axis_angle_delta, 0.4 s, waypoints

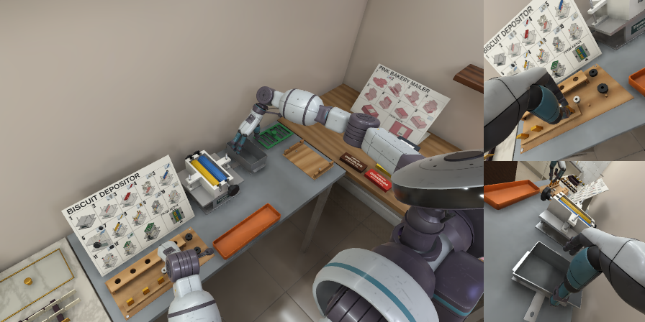R 847 -240 959, 7 -1 -100, 0 100 -1, 114, tips 21 -9 153, 34 125 155, 9 125 155. L 560 364 920, 1 1 -100, -100 0 -1, 0, tips 21 -46 153, 24 -69 155, 9 -54 86. Base. Camera 27 564 2052, 50 -47 -73, -66 -75 4

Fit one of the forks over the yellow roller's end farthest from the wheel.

right position: 0.0 0.0 0.0; rotation: 0.64 0.69 -0.33 0.2; gripper: 11.3; thumb: 0.0 0.1 0.1; index: 0.0 0.0 0.0; middle: 0.0 0.0 0.0
left position: 2.8 -5.3 6.4; rotation: -0.04 -0.05 -1.00 0.8; thumb: 0.1 -0.9 -0.3; index: 0.2 1.0 -0.3; middle: 0.0 0.0 -0.6
base: 0.0 0.0 0.0
